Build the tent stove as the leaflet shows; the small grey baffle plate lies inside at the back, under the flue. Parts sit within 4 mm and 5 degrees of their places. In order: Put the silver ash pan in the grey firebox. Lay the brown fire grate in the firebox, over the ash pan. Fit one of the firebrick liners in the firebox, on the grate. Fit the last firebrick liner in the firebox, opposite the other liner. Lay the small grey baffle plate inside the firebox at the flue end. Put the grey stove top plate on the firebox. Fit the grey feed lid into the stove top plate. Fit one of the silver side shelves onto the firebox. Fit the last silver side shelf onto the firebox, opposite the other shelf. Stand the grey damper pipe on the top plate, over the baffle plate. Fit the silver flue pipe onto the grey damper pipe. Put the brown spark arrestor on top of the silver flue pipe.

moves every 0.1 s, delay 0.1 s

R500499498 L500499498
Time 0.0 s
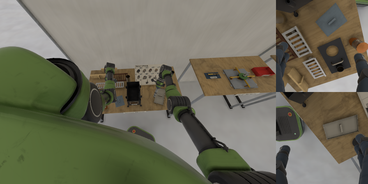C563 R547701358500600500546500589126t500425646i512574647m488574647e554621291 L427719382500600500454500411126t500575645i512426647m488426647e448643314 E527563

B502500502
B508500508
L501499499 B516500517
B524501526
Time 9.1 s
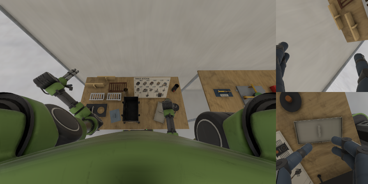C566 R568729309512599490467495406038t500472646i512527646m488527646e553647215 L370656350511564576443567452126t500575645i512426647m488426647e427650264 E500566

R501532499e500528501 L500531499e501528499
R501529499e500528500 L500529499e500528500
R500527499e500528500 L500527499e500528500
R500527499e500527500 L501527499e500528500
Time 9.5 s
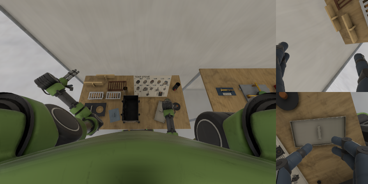C566 R569730309512599490467495406038t500472646i512527646m488527646e553647215 L370657350511564576443567452126t500575645i512426647m488426647e428650263 E500566

R500526499e500527500 L501525499e500527500
R501526499e500527500 L501525499e500527500
R501526499e500527500 L501526499e500527500
R501527499e500527500 L501526499e500527500
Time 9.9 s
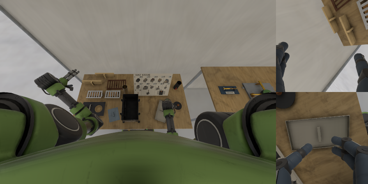C566 R568730309512599490467495406038t500472646i512527646m488527646e553647215 L370657350511564576443567452126t500575645i512426647m488426647e428650263 E500566

R500528499e500527500 L501527499e500527500
R500527499e500527500 L501526498e500527500
R500526500e500527500 L500525498e500527500
R501525500e500527500 L500525498e499527500
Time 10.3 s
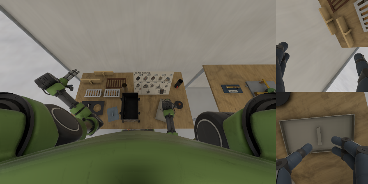C566 R568730309512599490467495406038t500472646i512527646m488527646e553647215 L370657350511564576443567452126t500575645i512426647m488426647e428650263 E500566

R501526499e500527500 L500525499e499527501
R501527499e500527500 L501526499e500527500
R500526499e500527499 L501525499e500527500
R500523499e500526499 L501522499e499527501
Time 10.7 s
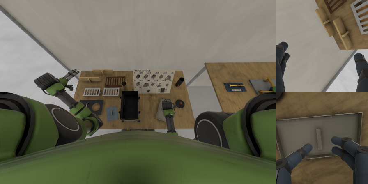C566 R569730309512599490467495406038t500472646i512527646m488527646e553647215 L370657350511564576444567452126t500575645i512426647m488426647e428650263 E500566

R500517499e500524498 L501517499e497524503
R501510499 L500510499
hold
hold
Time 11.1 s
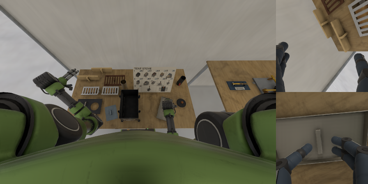C566 R568728309512599490467495406038t500472646i512527646m488527646e553647215 L370655350511564576443567452126t500575645i512426647m488426647e427650264 E500566

R500501499 L501500499
hold
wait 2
R500508502t500505500i500495500m500495500
R499515505501501501500
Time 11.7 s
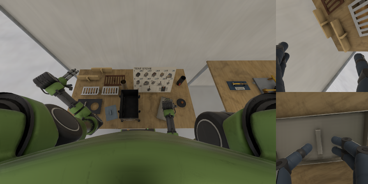C566 R568728309512599490467495406038t500472646i512527646m488527646e553648215 L370655350511564576443567452126t500575645i512426647m488426647e427651264 E500566

R499521505t500505500
R499521502t500503499
R500515500t500512496i500492498m500492498
Rt500504499i500498500m500498500
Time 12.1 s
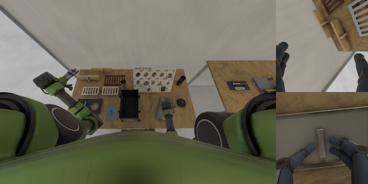C566 R568734310511599491467495406028t500477645i512522646m488522646e553649217 L370655350511564576443567452126t500575645i512426647m488426647e427651264 E500566

R501502499500500500500t500509497i500493498m500493498
Rt500495502i500502501m500502501
hold
hold
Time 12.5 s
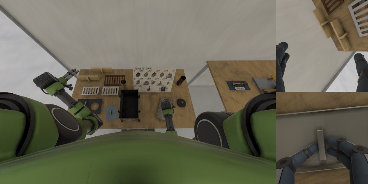C566 R568736310511599491467495406015t500485643i512517645m488517645e553649218 L370655350511564576443567452126t500575645i512426647m488426647e427651264 E500566

Rt500502501i500497501m500497501
hold
Rt500505500i500495500m500495500
Rt500505500i500494500m500494500
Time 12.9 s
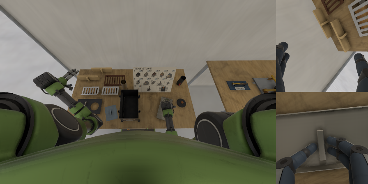C566 R568736310511599491467495406017t500482645i512517647m488517647e553649218 L370655350511564576443567452126t500575645i512426647m488426647e427651264 E500566

Rt500505500i500494500m500494500
Rt500505500i500495500m500495500
Rt500499500i500494500m500494500
Rt500511495i500491496m500491496
Rt500522488i500483491m500483491
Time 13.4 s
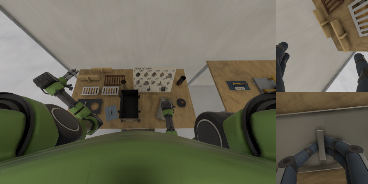C566 R568736310511599491467495406009t500485646i512511648m488511648e553649218 L370655350511564576443567452126t500575645i512426647m488426647e427651264 E500566

R500500500t500531481i500477487m500477487
R500496500t500530482
R500488500t500529483
R500480500
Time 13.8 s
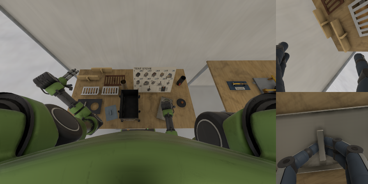C566 R568736310511599490466495406006t500488644i512510646m488510646e553649218 L370655350511564576443567452126t500575645i512426647m488426647e427651264 E500566

R500473500
R500473499
R500481499
R500490499
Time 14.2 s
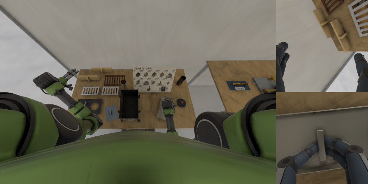C566 R568729310511599491467495406006t500488644i512510646m488510646e553648216 L370655350511564576443567452126t500575645i512426647m488426647e427651264 E500566

hold
hold
hold
hold
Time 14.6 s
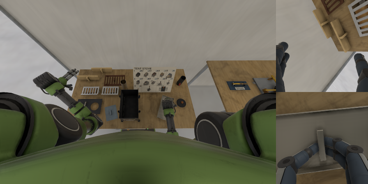C566 R568727310511599491467495406006t500488644i512510646m488510646e553648215 L370655350511564576443567452126t500575645i512426647m488426647e427651264 E500566

R490488501499497499500
R478476502498494499500
R461459505497490499500
R449447506498487500500
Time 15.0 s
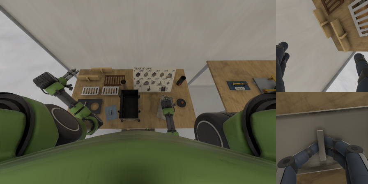C566 R564723311512599490470494405006t500488644i512510646m488510646e554648215 L370655350511564576443567452126t500575645i512426647m488426647e427651264 E500566

R441439507499486500500
R437436506499486500500
R436435504499487500500
R435435503499488501500
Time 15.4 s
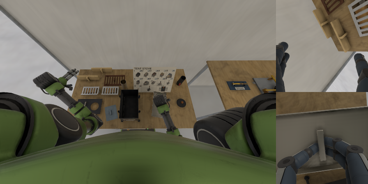C566 R545704313515598490486493401006t500488644i512510646m488510646e563649219 L370655350511564576443567452126t500575645i512426647m488426647e427651264 E500566

R435435501500490501500
R433436500500492501500
R432438497500494501500t500528484i500477488m500477488
R429441496499495501500
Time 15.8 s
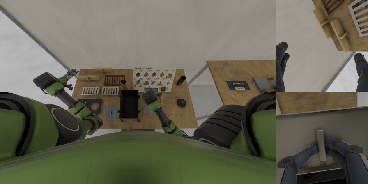C566 R523683314515599493497493400006t500488644i512510646m488510646e565652232 L370655350511564576443567452126t500575645i512426647m488426647e427651264 E500566

R426447493
R425457492499499500500
R436486492500501500500
R452516494500502500500
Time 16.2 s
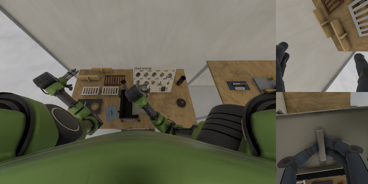C566 R499667312515599492500492400006t500488644i512510646m488510646e551653250 L370655349511564576443567452126t500575645i512426647m488426647e427651263 E500566

R473533496
R489533497
R499521498
R502510499
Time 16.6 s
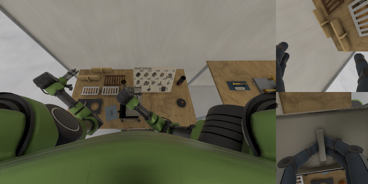C566 R489676311516598492499492400006t500488644i512510646m488510646e546653253 L370655349511564576443567452126t500575645i512426647m488426647e428651263 E500566

hold
hold
hold
hold
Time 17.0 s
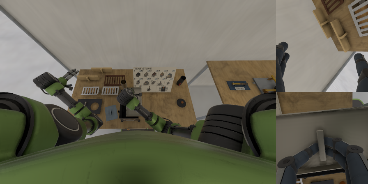C566 R489678311515599492499492400006t500488644i512510646m488510646e547653252 L370655349511564576444567452126t500575645i512426647m488426647e428651263 E500566

R501498499
R499499499
R490501498
R479505498499500500500
R473512498
R473519499
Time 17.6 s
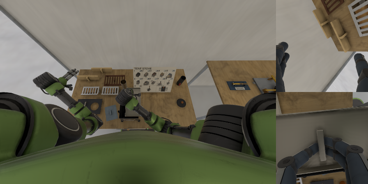C566 R486679310515599492499492400006t500488644i512510646m488510646e545653253 L370655350511564576443567452126t500575645i512426647m488426647e427651263 E500566

R481529499
R489536499
R497542498500500501500
R500544498
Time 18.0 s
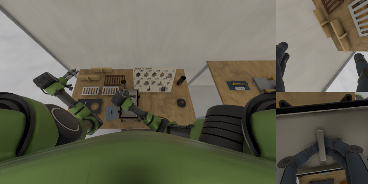C566 R479688310516598491499491400006t500488644i512510646m488510646e542652254 L370655349511564576444567452126t500575645i512426647m488426647e428651263 E500566

R501544499
R501544499
R501545499t500527485i500476487m500477487
R501544499
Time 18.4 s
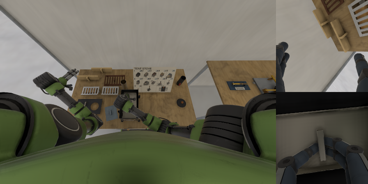C566 R479703310515598491499491400006t500488644i512510646m488510646e544653253 L370655349511564576443567452126t500575645i512426647m488426647e428651263 E500566

R501540499
R500534499
R500525499
R500517499
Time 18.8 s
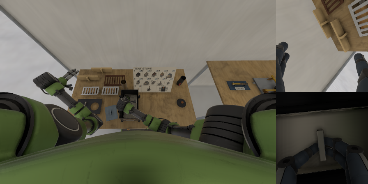C566 R479718310515598491499491400006t500488644i512510646m488510646e544653253 L370655349511564576444567452126t500575645i512426647m488426647e428651263 E500566

R501508499
hold
hold
hold
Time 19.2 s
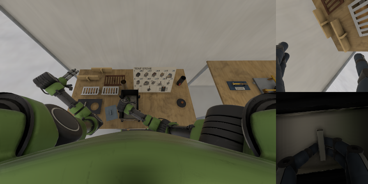C566 R479723310515599491499491400006t500488644i512510646m488510646e543653254 L370655350511564576443567452126t500575645i512426647m488426647e428651263 E500566

Rt500514494i500487495m500488495
R501498500t500499500i500499500m500499500
Rt500499500i500501500m500501500
R501496499t500498500i500503500m500502500
R501485499t500497499i500503499m500503499
R501472499t500492500i500510499m500509499
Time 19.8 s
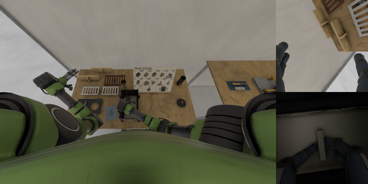C566 R479723310515598491499491400010t500485645i512512647m488512647e543653254 L370655350511564576444567452126t500575645i512426647m488426647e428651263 E500566

R500455499t500490501i500510500m500510500
R501443499t500494501
R500434499
R501431499
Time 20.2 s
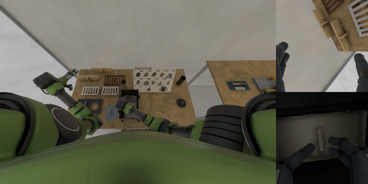C566 R479710310515599491499491400028t500476645i512522647m488521646e544653253 L370655350511564576443567452126t500575645i512426647m488426647e428651263 E500566

R501431500
R501433499
R501443499
R500455499
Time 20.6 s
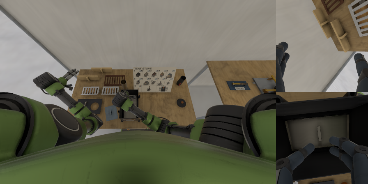C566 R479687310514599491499491400030t500476645i512523647m488522646e542652255 L370655350511564576444567452126t500575645i512426647m488426647e428651263 E500566

R501473499
hold
hold
hold
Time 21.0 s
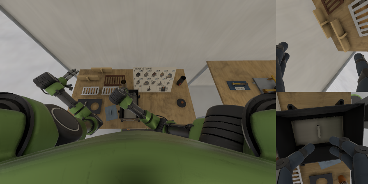C566 R479676310515599491499491400030t500476645i512523647m488522646e539652257 L370655350511564576444567452126t500575645i512426647m488426647e428651263 E500566

hold
B503502500
B513507500
B527513500
B541520500
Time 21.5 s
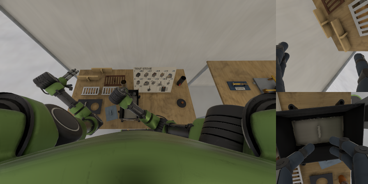C566 R478675311515599491499491400030t500476645i512523647m488522646e538652258 L370655350511564576443567452126t500575645i512426647m488426647e427651265 E500566

B549524501
B553527501
B552526501
B545523500
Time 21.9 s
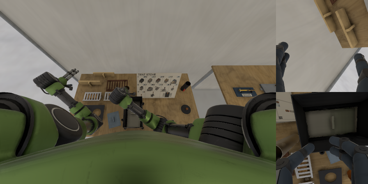C566 R479676310515598491499491400030t500476645i512523647m488522646e539652256 L370656350511564576444567452126t500575645i512426647m488426647e428651263 E500566

B534517500
B520510500
hold
hold
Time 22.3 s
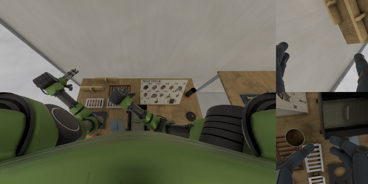C566 R479676309515598491499491400030t500476645i512523647m488522646e540652254 L371656348511564576444567452126t500575645i512426647m488426647e429651261 E500566

hold
hold
hold
hold
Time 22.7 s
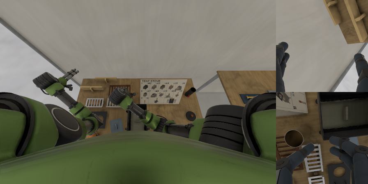C566 R478675311515599491499491400030t500476645i512523647m488522646e538652258 L370655350511564576443567452126t500575645i512426647m488426647e427651265 E500566

hold
hold
hold
hold
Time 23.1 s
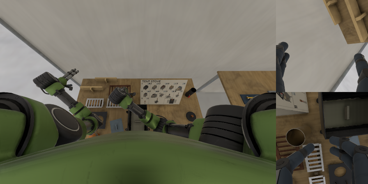C566 R479676310515598491499491400030t500476645i512523647m488522646e539652256 L370656349511564576444567452126t500575645i512426647m488426647e428651263 E500566

hold
hold
R514499504499505502500 L510506502497503501500t500493500i500507500m500507500
R530497508498512504500 L523514505493506502500t500488500i500512500m500512500
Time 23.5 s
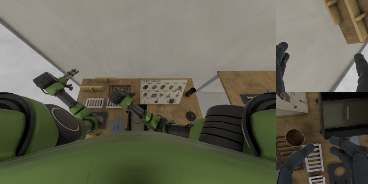C566 R479676310515598491499491400030t500476645i512523647m488522646e539652257 L370655350511564576444567452126t500575645i512426647m488426647e428651264 E500566

R554496515497522507500 L541526509487511503500t500488500i500511500m500511500
R572494520497530509500 L555535512482515505500t500489500i500511500m500511500
R586493523497537510500 L566542515478519506500t500489500i500511500m500511500
R590492524498541511500 L572546516476522507500t500489500i500511500m500511500
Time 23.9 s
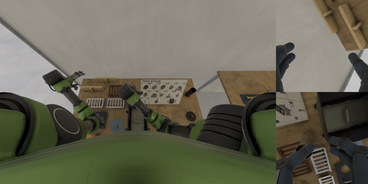C566 R493675315506599486480487403030t500476645i512523647m488522646e546653255 L381663352516573566437559450105t500562646i512439647m488439647e431651264 E500566

R590491523500543511500 L575548515476524508500t500489500i500511500m500511500
R589491522502543510500 L576548515476525509500t500489500i500511500m500511500
R588491520503543510500 L576549514477527511500t500489500i500511500m500511500
R587491520504543510500 L577549513477528511500t500489500i500511500m500511500
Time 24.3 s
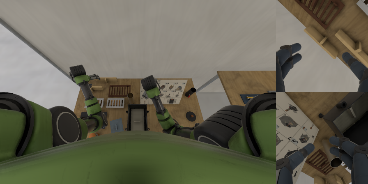C566 R521672323485598487439480423030t500476645i512523647m488522646e553654248 L405679357523590538419539456079t500548646i512453647m488453647e436651267 E500566

R587490519505543510500 L576551512478528512500t500489500i500512500m500512500
R587490519506543510500 L574553511479528512500t500488500i500512500m500512500
R589489519508543510500 L567560510482526512500t500497499i500502499m500502499
R590489519509542510500 L557565508485523510500t500486497i500511498m500511498
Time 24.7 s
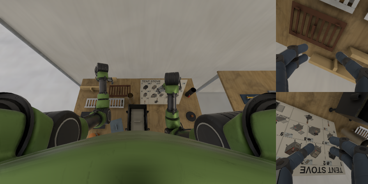C566 R549669330470595503413473460030t500476645i512523647m488522646e554654246 L430697361517598506404518477052t500535646i512466647m488466647e442649276 E500566

R592488518510541510500 L540566505489516507500t500498500i500502500m500502500
R594487517511540510500 L524562502494510504500t500487497i500510498m500510498
R595486517513539511500 L510550500t500501501i500501501m500501501
R595486516514537511500 L503537498t500493498i500506499m500506499
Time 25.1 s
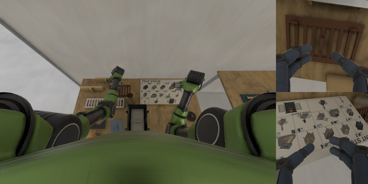C566 R575666336465590525407465495030t500476645i512523647m488522646e556653252 L444716362506599489400506496039t500527645i512472646m488472646e448645286 E500566

R592486515515534511500 L500520499t500505502i500498501m500498501
R586486513514530510500 L499509498500500500500t500504501
R570488510512523508500
R552490507509516506500
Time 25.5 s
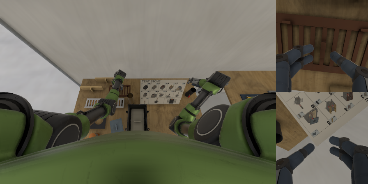C566 R610660343470578555419449528030t500476645i512523647m488522646e565652260 L446728362505599488400505498035t500526645i512474646m488474646e449644288 E500566

R529494504506510503500
R513496501
hold
hold
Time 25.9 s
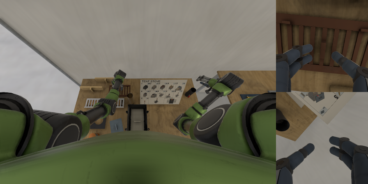C566 R623658345475571566427442535030t500476645i512523647m488522646e570651263 L446728362505599488400505498038t500528645i512473646m488473646e449644289 E500566

hold
hold
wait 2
R498499500 L499500500
hold
